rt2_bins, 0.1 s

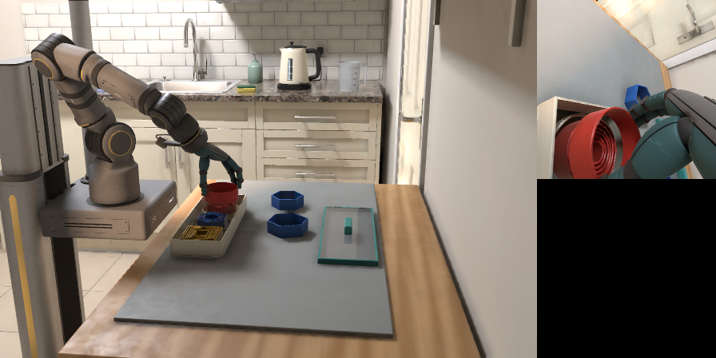R 379 -155 77, 17 -17 -97, 71 70 0, 75, tips 13 -4 105, 18 83 105, 3 84 106. Base. Camera 659 -1447 487, -12 95 -28, 99 12 -1

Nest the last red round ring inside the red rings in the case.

0 127 128 125 126 126 128 65 128 128 128 128 128 128 128 128 128 128 128 128
